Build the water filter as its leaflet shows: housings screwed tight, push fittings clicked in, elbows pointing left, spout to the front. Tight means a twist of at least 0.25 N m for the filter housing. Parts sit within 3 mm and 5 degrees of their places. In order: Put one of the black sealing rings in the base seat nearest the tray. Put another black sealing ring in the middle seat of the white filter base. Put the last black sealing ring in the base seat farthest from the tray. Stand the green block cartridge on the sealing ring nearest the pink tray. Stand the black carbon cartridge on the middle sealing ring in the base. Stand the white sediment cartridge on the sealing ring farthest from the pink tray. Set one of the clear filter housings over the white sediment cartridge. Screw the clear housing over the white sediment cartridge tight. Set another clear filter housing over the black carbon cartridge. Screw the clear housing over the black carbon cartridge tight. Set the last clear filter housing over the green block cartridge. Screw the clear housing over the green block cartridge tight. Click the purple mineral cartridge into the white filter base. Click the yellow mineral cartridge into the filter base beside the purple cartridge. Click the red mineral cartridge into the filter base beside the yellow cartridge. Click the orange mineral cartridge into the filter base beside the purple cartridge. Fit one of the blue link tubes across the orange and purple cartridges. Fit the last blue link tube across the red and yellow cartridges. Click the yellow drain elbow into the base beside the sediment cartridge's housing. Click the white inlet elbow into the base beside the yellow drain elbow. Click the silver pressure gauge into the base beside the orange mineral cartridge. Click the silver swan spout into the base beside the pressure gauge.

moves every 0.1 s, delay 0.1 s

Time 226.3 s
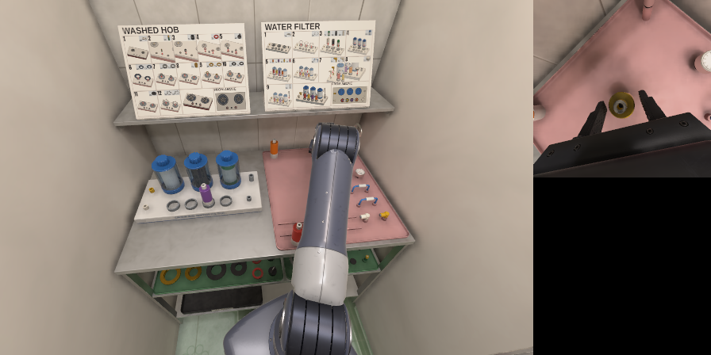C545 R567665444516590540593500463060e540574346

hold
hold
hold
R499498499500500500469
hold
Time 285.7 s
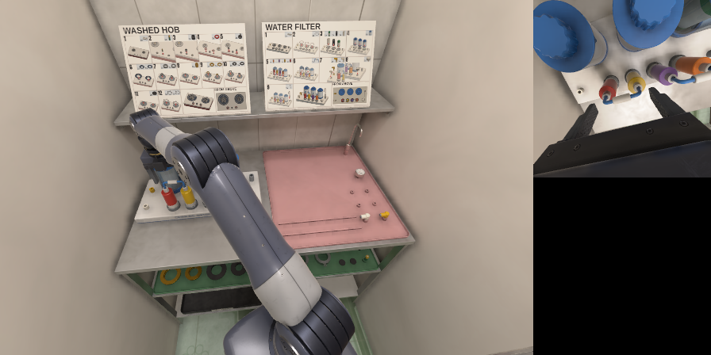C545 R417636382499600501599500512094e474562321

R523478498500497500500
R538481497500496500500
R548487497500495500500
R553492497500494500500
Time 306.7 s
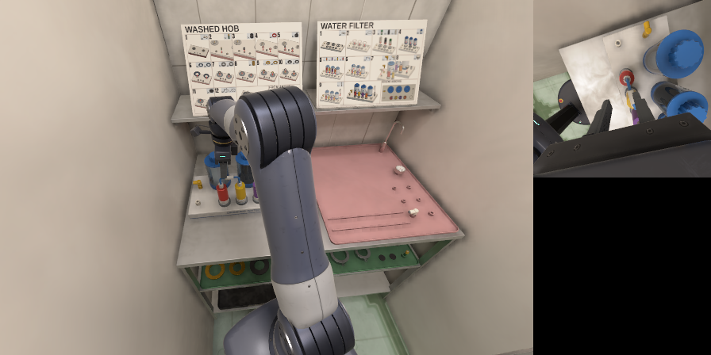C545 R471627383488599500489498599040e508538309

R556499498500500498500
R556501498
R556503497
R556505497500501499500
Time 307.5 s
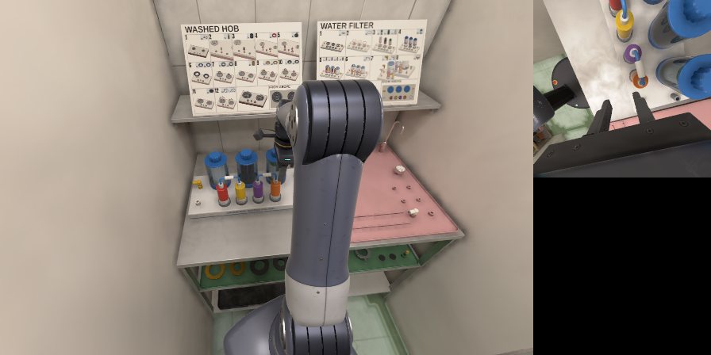C545 R516630381491600500490499599040e522535305

R554509497500500498500
R554510498
R554510498500500498500
R554510498
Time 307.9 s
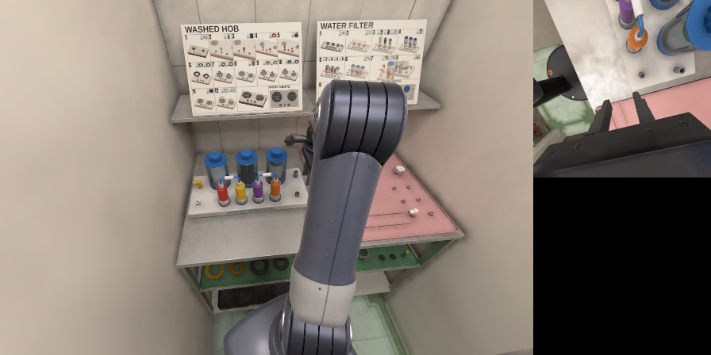C545 R543635379493600500490499599040e532536308

R554510499
R554511499501500498500
R554512498
R553511498
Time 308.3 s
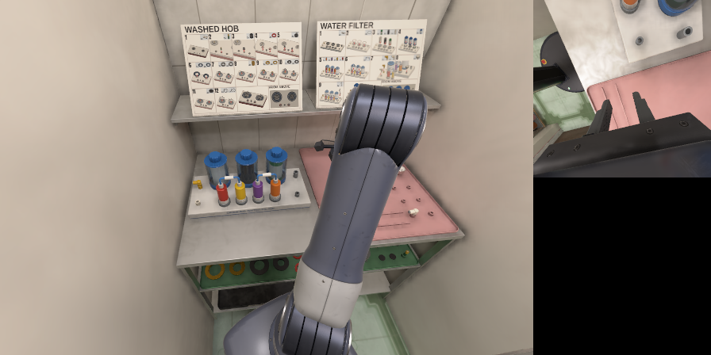C545 R567639379495600501490499599040e542540312

R554512498
R553511498500500498500
R553511498
R553512498500500498500
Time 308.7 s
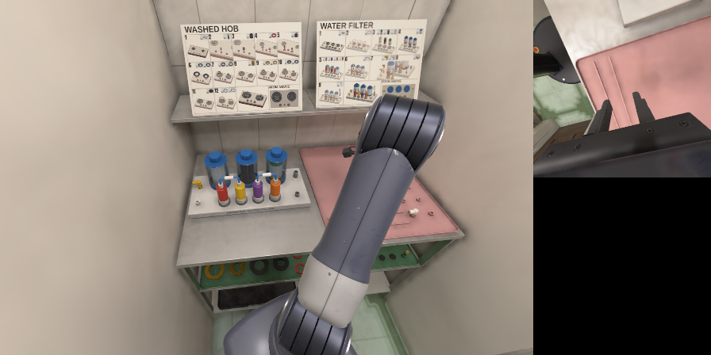C545 R591645378496600500490499599040e554547316

R553512498
R553512498
R553512497500501498500
R552513497
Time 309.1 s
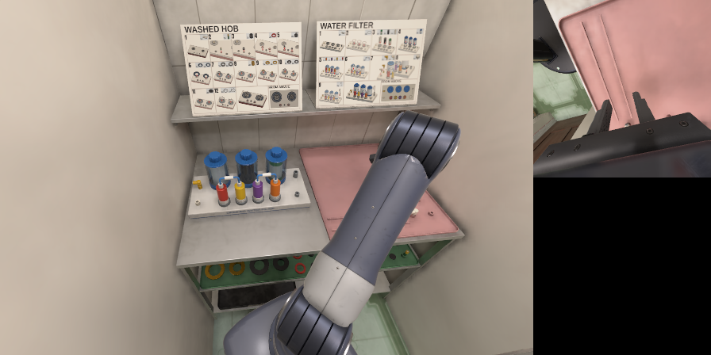C545 R612649377497600500489499599040e564555319

R553513497
R551514497501500498500
R549516497
R541518497
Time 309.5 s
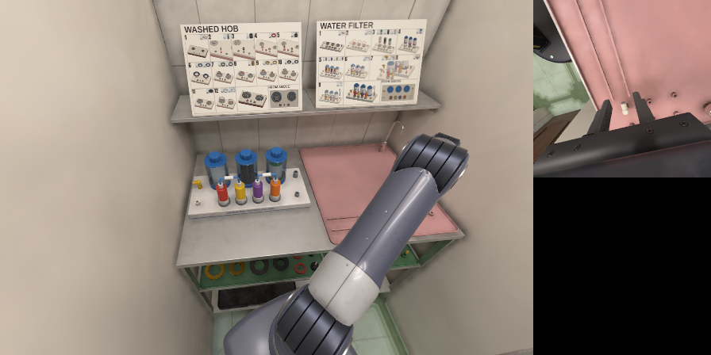C545 R635656376499600500490500600040e578568321

R532519498
R519516499
R508513500500500499500
R502506500
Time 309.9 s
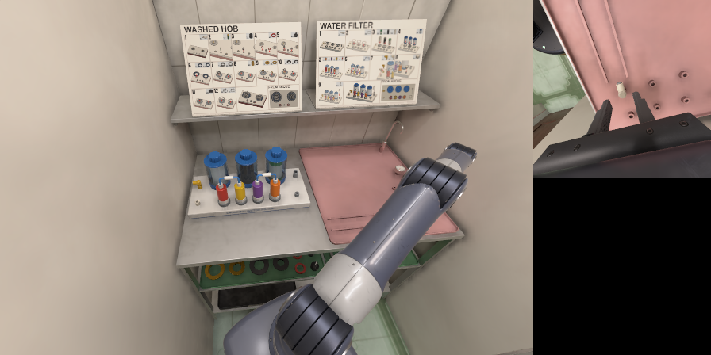C545 R650664375500600500490500600040e587584323

R500501500
hold
hold
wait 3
R498499499
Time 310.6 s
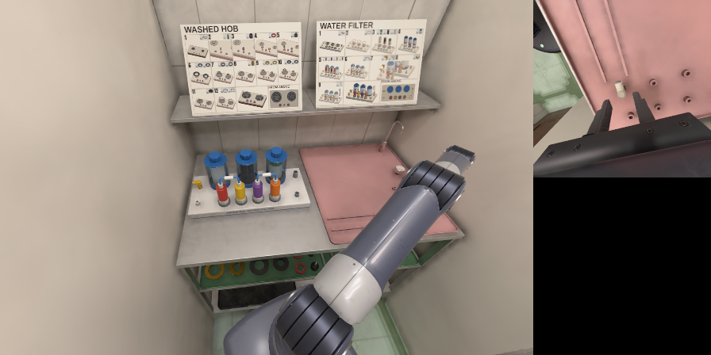C545 R650665375500600500490500600040e587584323

hold
R498499500
hold
hold
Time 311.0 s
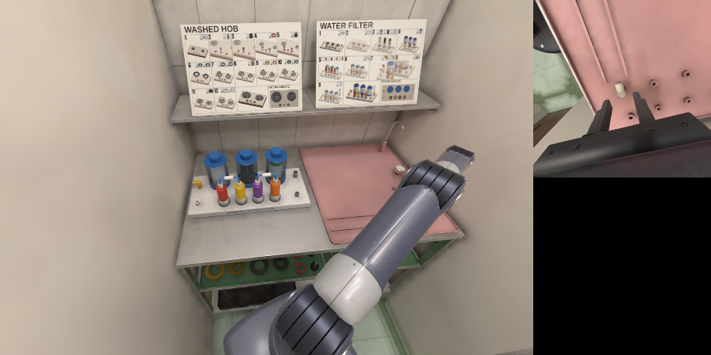C545 R650665375500600500490500600040e587584323

R499507499
R499515498
R499520498
R499520499
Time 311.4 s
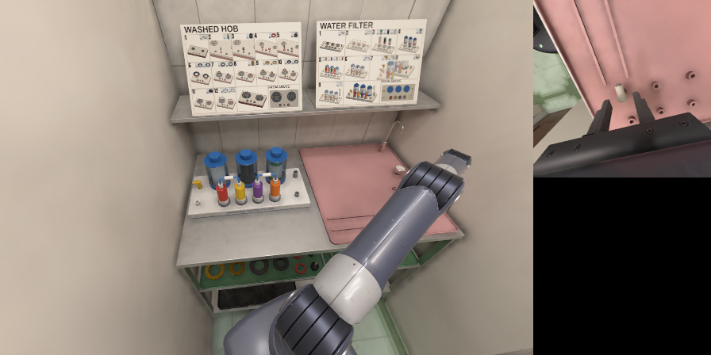C545 R650670375500600500490500600040e587585323

R500516500
R500511500
hold
R499501499
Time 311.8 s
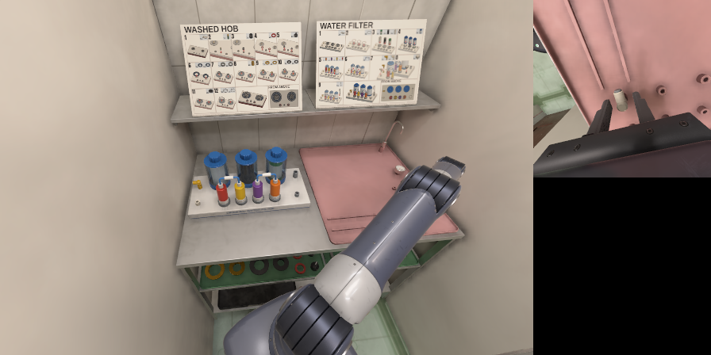C545 R650677375500600500490500600040e588589324

hold
R499499500
hold
hold
R500499499500500500469
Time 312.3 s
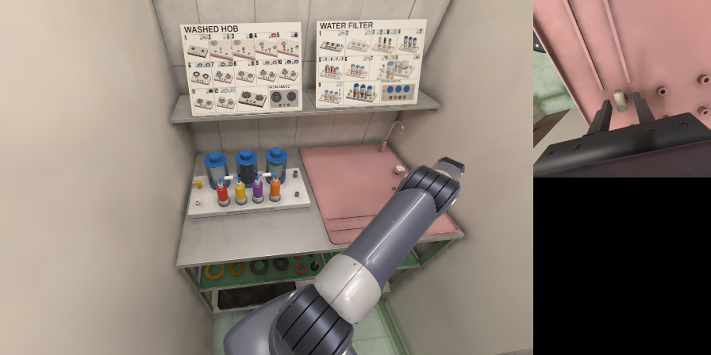C545 R650677375500600500490500600040e588588324

hold
hold
R499499500
hold
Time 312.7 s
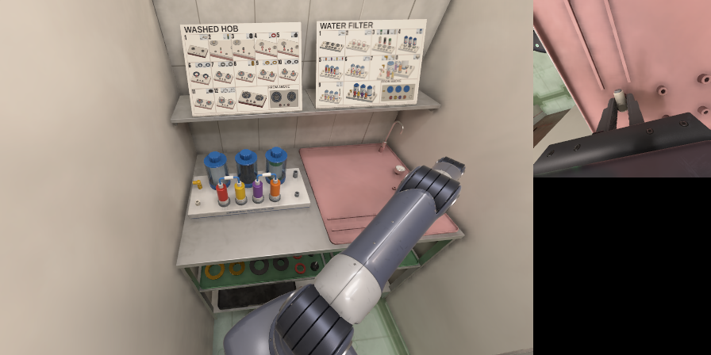C545 R650677375500600500490500600018e589589324

hold
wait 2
R499491500
R498483500
R498482499
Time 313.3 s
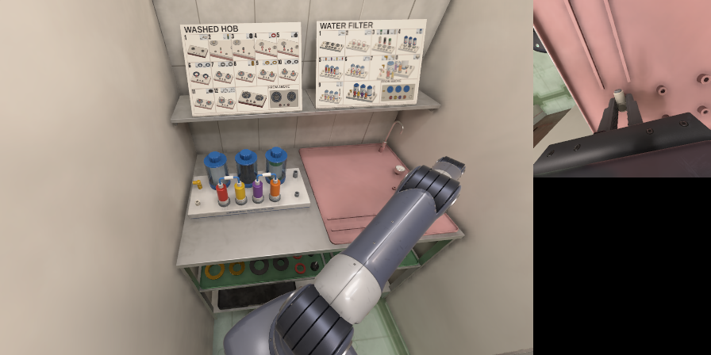C545 R650676375500600500490500600017e588588324

R498486499
R499492499
hold
hold
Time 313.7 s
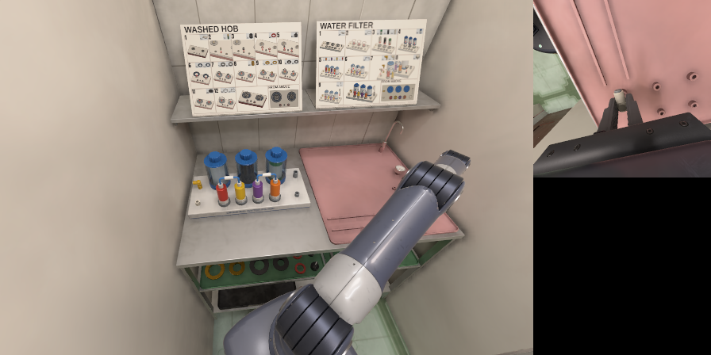C545 R649670375500600500490500600017e587585323

R489497498
R476494497
R463491496
R454490495
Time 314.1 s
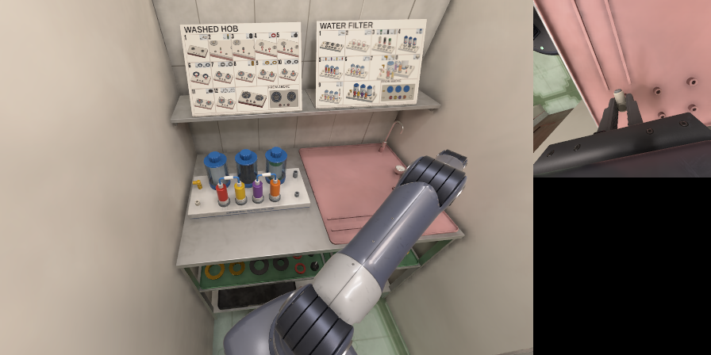C545 R642668374500600501490500600017e582575322

R449490495
R447491495500500501500
R446492495
R447492495
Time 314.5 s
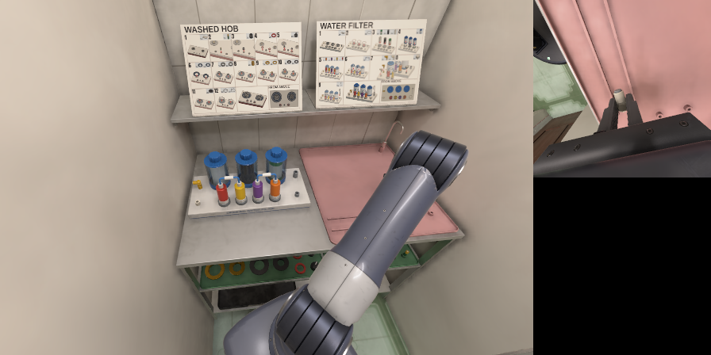C545 R623665372500600501490499600017e573562320

R447493496500499501500
R447493496
R447494496500500501500
R446494496
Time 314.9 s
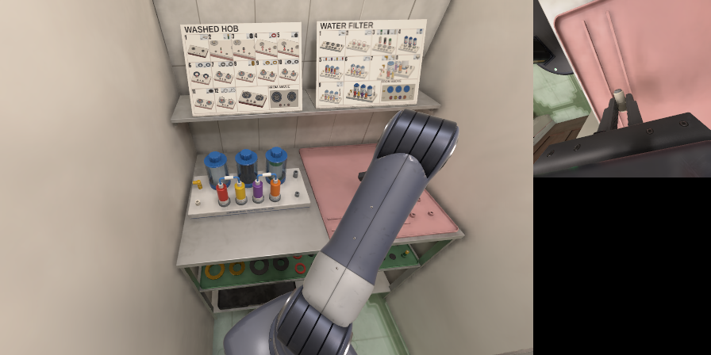C545 R597662371500600501490499599017e557549317

R446494495499500501500
R446494495
R447494496500500502500
R447494497
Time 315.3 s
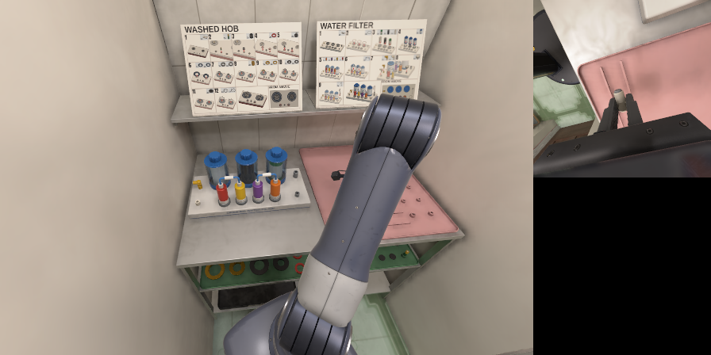C545 R573660369499600500490500599017e545542314

R447495497
R446495497500499501500
R446494497
R446494497
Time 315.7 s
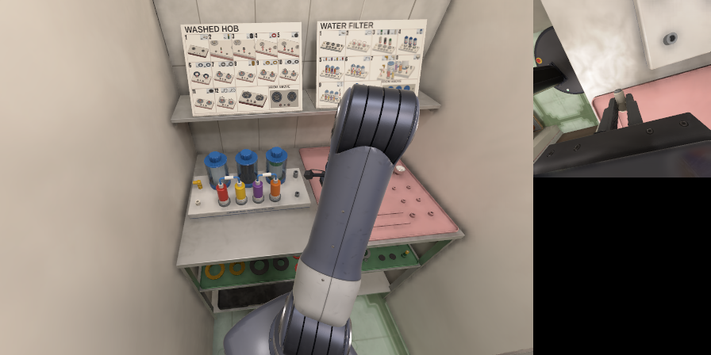C545 R553658368498600501489499599017e536539312

R447495497
R447495497500500502500
R447495497
R447495498
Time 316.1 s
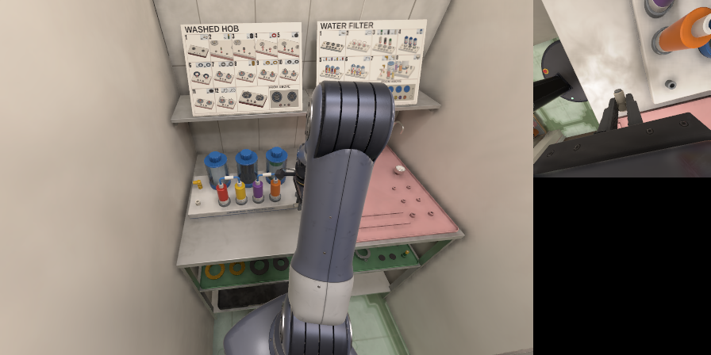C545 R526655367496600500489499599017e524536308

R447495497
R447494497500500502500
R448494497
R447495496
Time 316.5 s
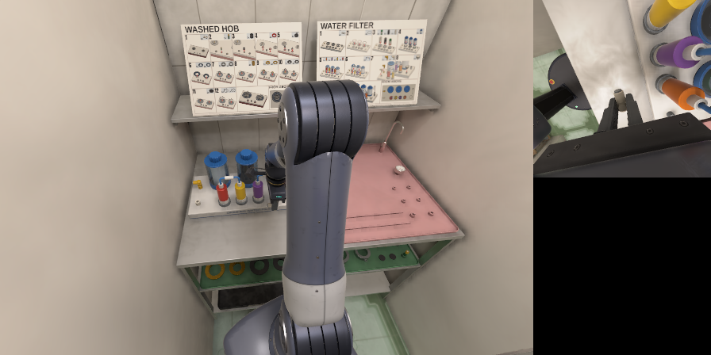C545 R505653366495600501489499599017e517535306

R446495496
R447495498500499502500
R447496501
R448498503
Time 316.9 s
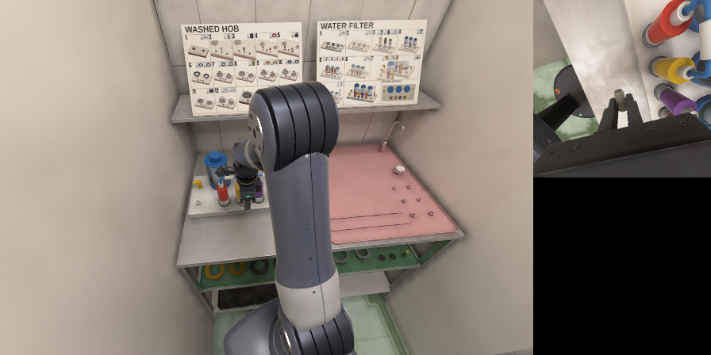C545 R479651365494600500488499599017e506537307

R448500508
R448501512
R450503518
R453506521
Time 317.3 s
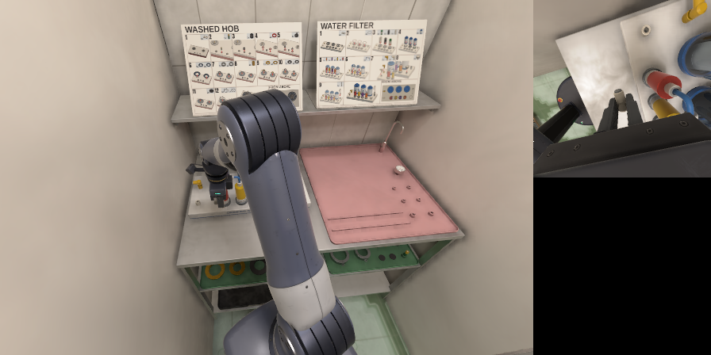C545 R458651368494600500488499599017e497542311

R456509525
R459512526
R466514524
R476515519
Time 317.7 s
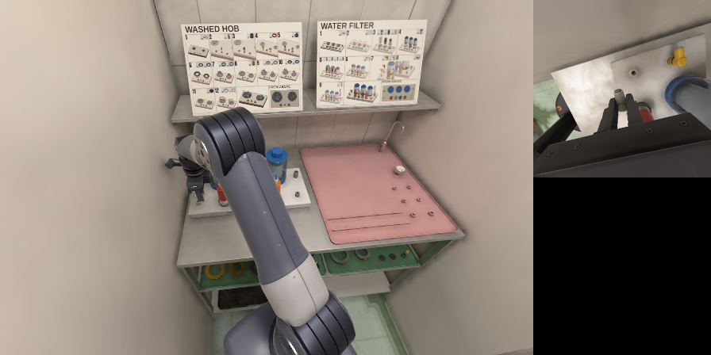C545 R437656380494600500488500599017e483556322

R486514512
R494511505
R498506501
hold
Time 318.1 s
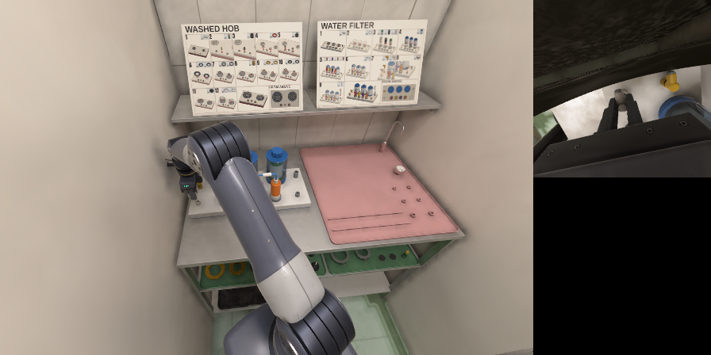C545 R431661384493600500488499599017e480562325

hold
R502499500
hold
hold
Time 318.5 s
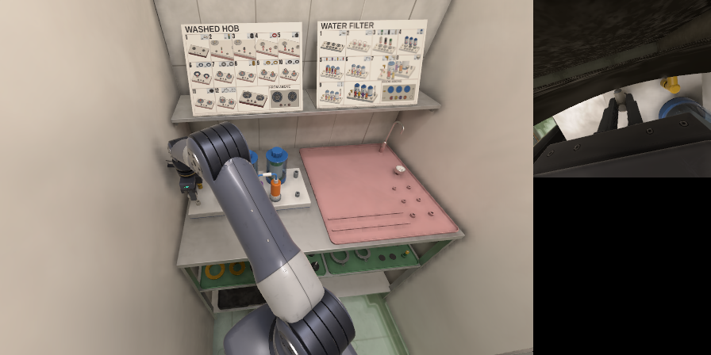C545 R431662385493600500488499599017e479562326

hold
hold
hold
R502499499
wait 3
R502502500500501501500
R502504500
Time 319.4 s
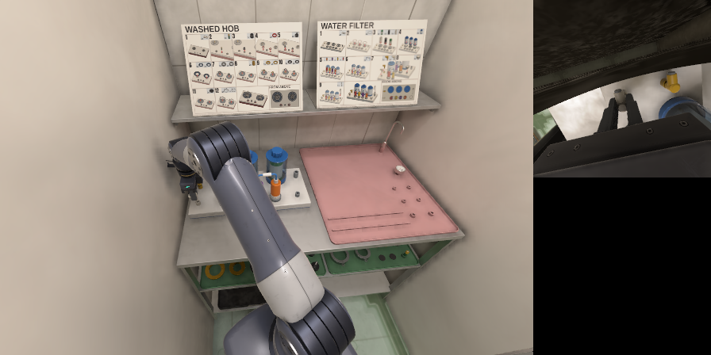C545 R431662384493600500488499599017e480562326

R502506500500501501500
R501505499
R502503499
hold
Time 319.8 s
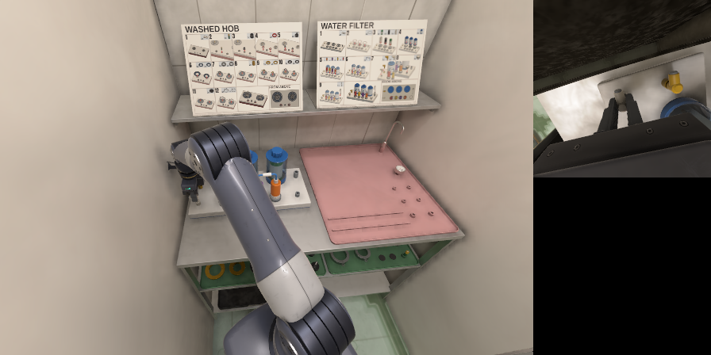C545 R431664385492600500490499599017e480563326

hold
hold
R501503500
R501508500
R501509499
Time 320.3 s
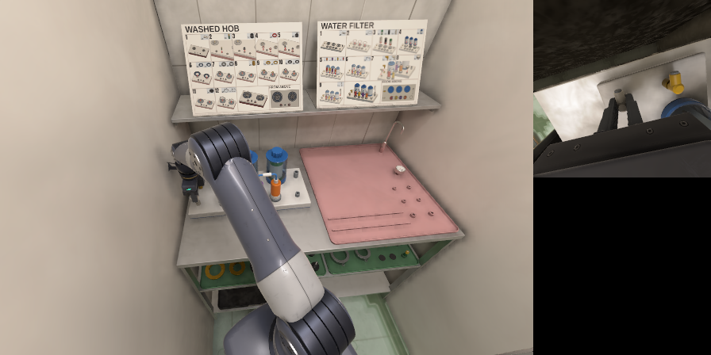C545 R431666385492600500490499599017e479564327

R502507499
R502504499
hold
R502500499
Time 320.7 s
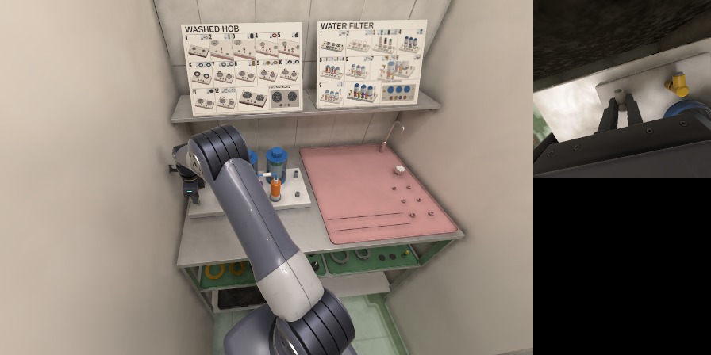C545 R431668385491600500490499599017e479564327

R502497499
R502496499
hold
hold
R502496499500500499517
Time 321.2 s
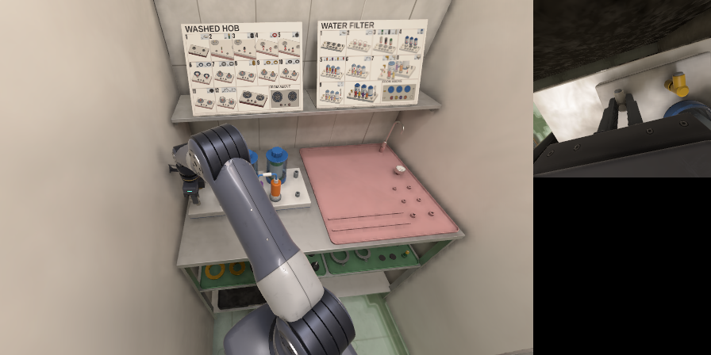C545 R431668385491600500490499599017e479564327

hold
hold
hold
hold
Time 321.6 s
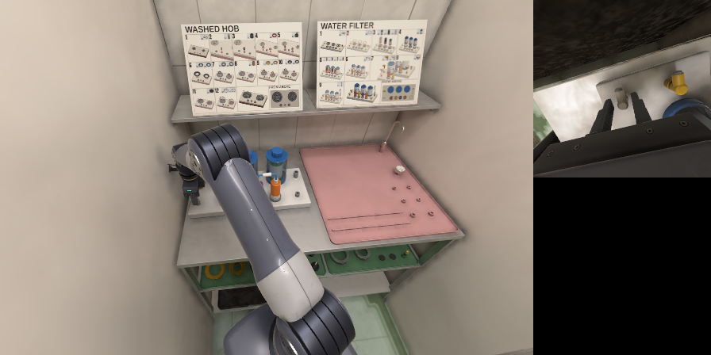C545 R431667385492600500490499599034e479564327

hold
R501491499500500500530
R502483500
R503476500
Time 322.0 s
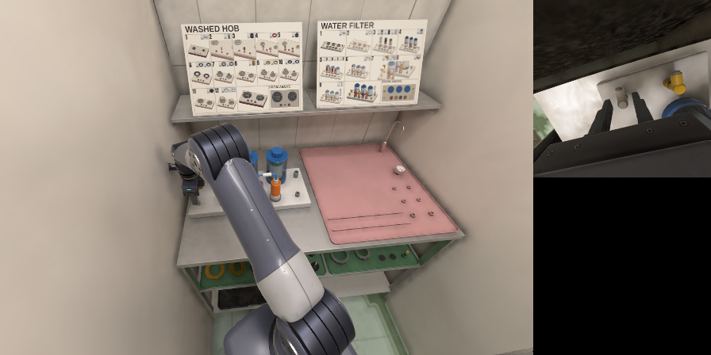C545 R432664385492600500490499599042e479563327

R504472500
R508464499
R515458499500502501500
R526457499500505500500
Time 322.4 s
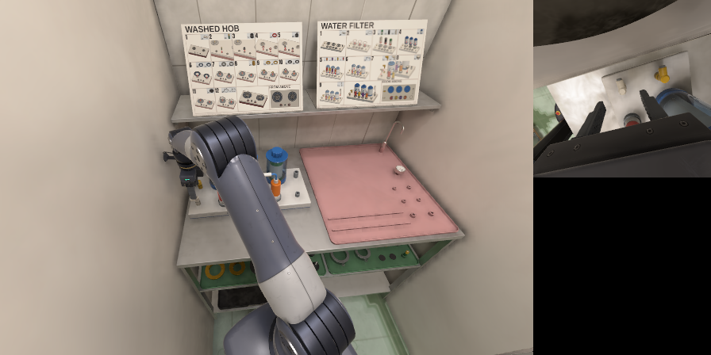C545 R434651385492600500490499599064e483558323

R534461500500506500500
R538465505500507500500
R540466510500508499500
R539469515499508499500
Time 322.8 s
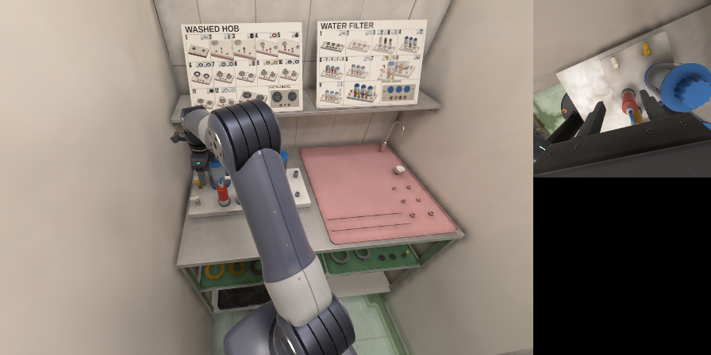C545 R451632387492600502501499600064e495546317

R538472518499508499500
R535477517500507499500
R528481514500506499500
R519486509500504499500
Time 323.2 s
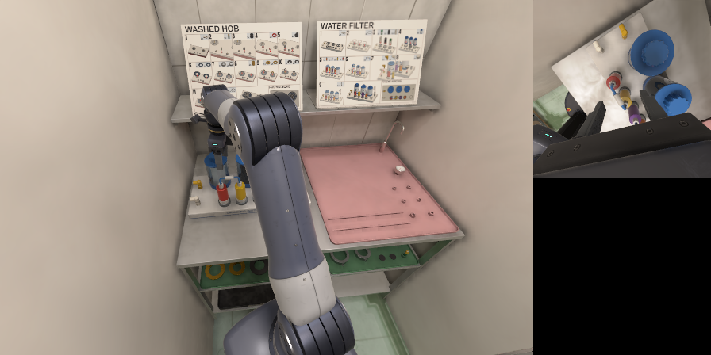C545 R465622394493600502512499599064e502544318

R513491506500503499500
R507495502
hold
hold
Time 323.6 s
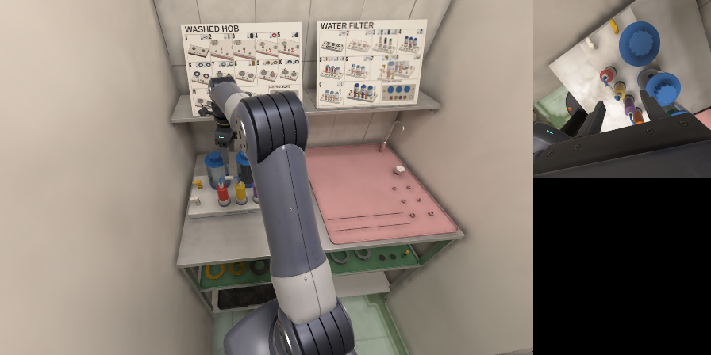C545 R469620395494600502515499599064e503544318

hold
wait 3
B498495500
B495486500
R503499500 B492475500
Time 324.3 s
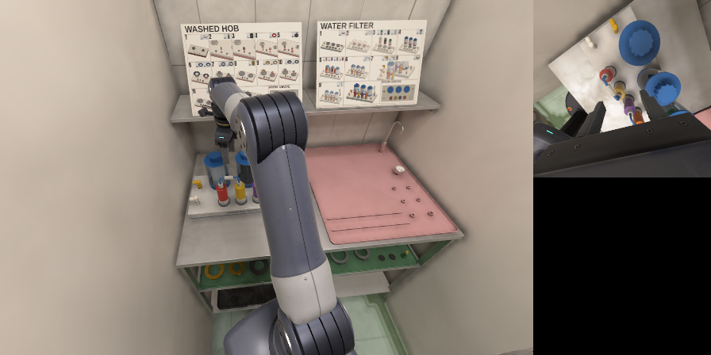C545 R469620395495600502515499599064e503544318

B488466500
B485458500
B483451500
B481446500
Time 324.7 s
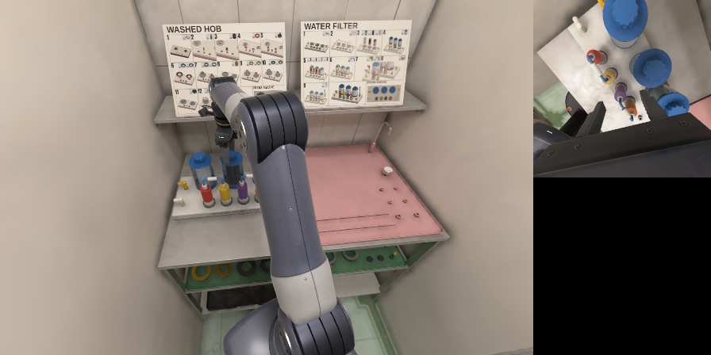C545 R469620396494600502515499599064e501544318

B479441501
B479438501
B479437500
B478438500
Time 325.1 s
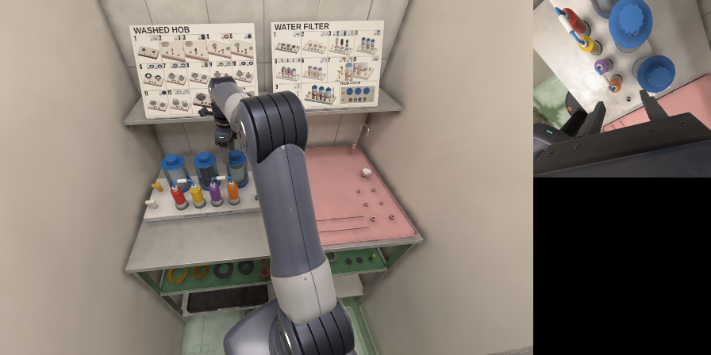C545 R469620396494600502515499599064e499544318

B479440500
B481446500
B483452500
B485458500
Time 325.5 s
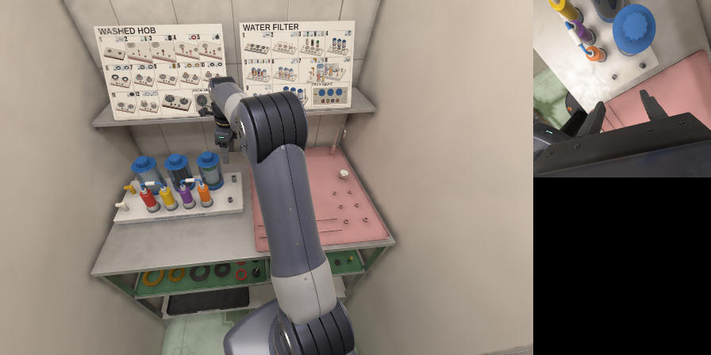C545 R469620396494600502515499599064e500544318

B488466500
B492475500
B495486500
hold
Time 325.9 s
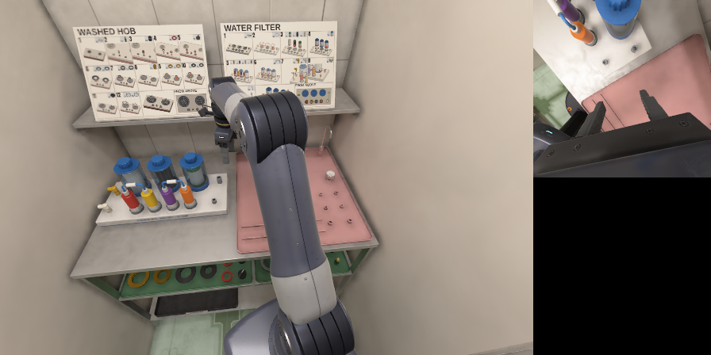C545 R468620396494600502515499599064e501544318

hold
hold
hold
hold
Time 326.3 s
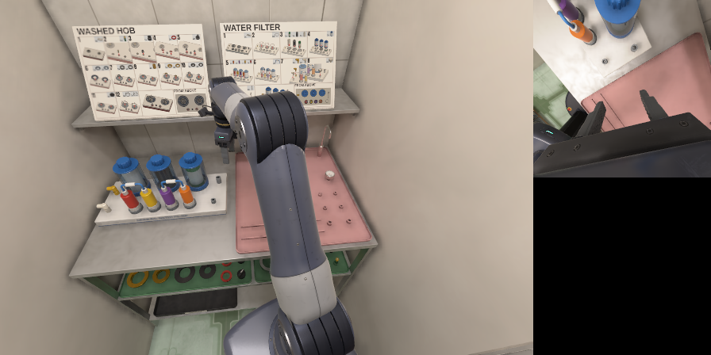C545 R469620396494600502515499599064e503544318

R511503502500502500500
R523507505500505500500
R536511508500507500500
R544515510500508501500
